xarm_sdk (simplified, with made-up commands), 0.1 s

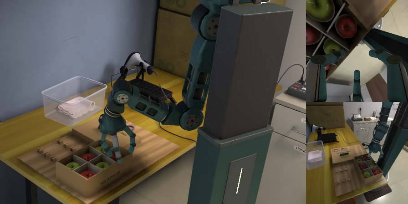R 164 257 865, -27 -17 -95, -81 -49 32, 70, tips 0 -43 153, 38 22 153, -37 21 153. Base. Camera -961 928 1714, 74 -52 -44, -54 -84 9
arm.set_servo_cartesian([164.2, 256.6, 865.2, 161.6, -0.3, -59.0])
arm.set_gripper_position(401)
arm.move_thumb(0.0, -43.5, 152.6)
arm.move_index(37.6, 21.7, 152.5)
arm.move_middle(-36.8, 21.3, 152.6)
base.move(0.0, 0.0, 0.0)

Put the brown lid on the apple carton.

arm.set_servo_cartesian([196.8, 238.1, 868.0, 167.6, -2.2, -63.7])
arm.set_gripper_position(400)
arm.move_thumb(0.0, -43.3, 152.6)
arm.move_index(37.1, 22.0, 152.5)
arm.move_middle(-36.8, 21.3, 152.2)
